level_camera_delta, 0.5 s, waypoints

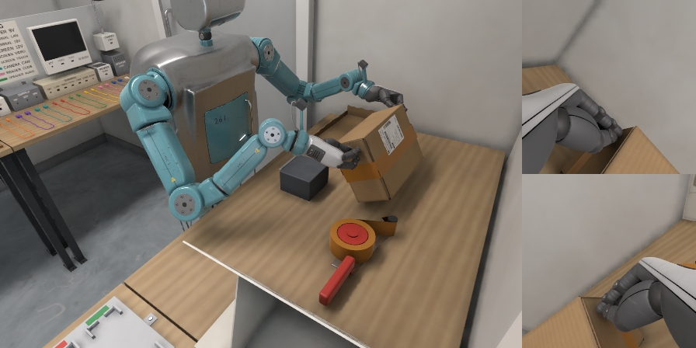R 214 443 719, 83 27 49, 42 28 -86, 0, tips 11 50 120, 20 48 124, 2 52 125. L 398 442 942, -2 15 -99, -98 -22 -2, 0, tips 12 -50 121, 22 -52 126, 4 -54 126. Base. Camera 645, -4 57 82, 100 6 0

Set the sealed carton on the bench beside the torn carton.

R500486510500499499501t506522489i500482490m503490495 L494488498499501500500t504501500i499508497m501505498 B500500500
